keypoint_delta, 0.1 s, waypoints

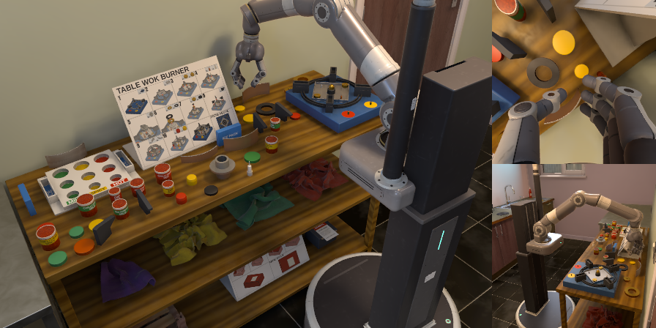R -28 886 1732, -11 99 -2, -98 -10 14, 25, tips 0 -25 176, 30 23 178, 0 23 178, -30 23 178. Base. Camera 1010, -2 60 80, 100 4 0

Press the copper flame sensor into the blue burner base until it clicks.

R458508499487501523502500478t500500500i500500500m500499500r500499500 B501500500
